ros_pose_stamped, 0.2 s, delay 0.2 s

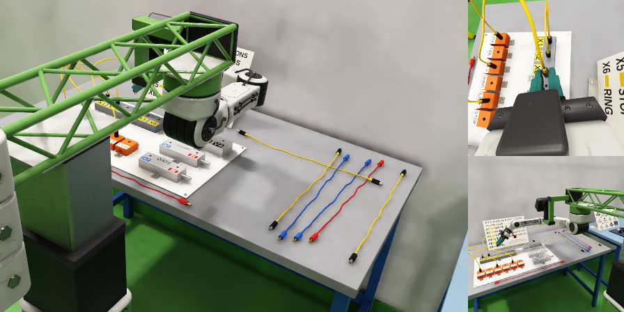R 752 517 983, -15 72 -68, 98 21 1, 15. Base. Camera -639 -631 1813, 76 39 -53, 50 -86 8
pose: {position: {x: 0.7525, y: 0.5168, z: 0.9826}, orientation: {x: -0.575, y: -0.713, z: -0.255, w: 0.310}}
gripper: {position: 0.0146}
base: {forward: 0.0000, left: 0.0000, turn_left: 0.000}

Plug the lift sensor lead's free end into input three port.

pose: {position: {x: 0.7462, y: 0.5474, z: 0.9355}, orientation: {x: -0.576, y: -0.709, z: -0.261, w: 0.313}}
gripper: {position: 0.0000}
